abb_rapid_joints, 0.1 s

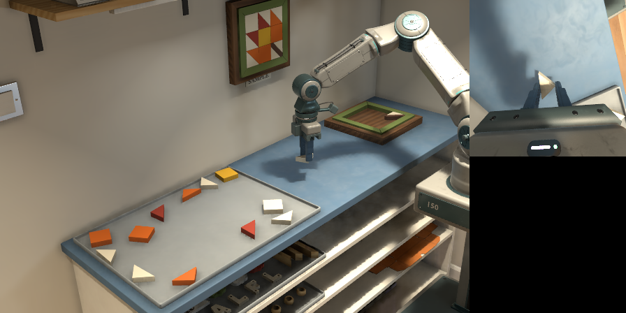R joints -67 -54 -113 104 -57 64 -1, 245 -470 82, 0 0 -100, 41 91 0, 30. Torso joints 442. Base. Camera 1530 630 918, -60 -67 -44, -73 68 -5
MoveAbsJ [-66.6,-54.4,-112.7,103.7,-56.7,64.0,-0.7], vmax, fine, tool0;
g_MoveTo 29.9;
Set_torso [442.0];
Set_base [0.0,0.0,0.0];

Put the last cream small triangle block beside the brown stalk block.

MoveAbsJ [-57.3,-52.8,-112.1,107.2,-56.3,62.5,-3.3], vmax, fine, tool0;
g_MoveTo 25.9;
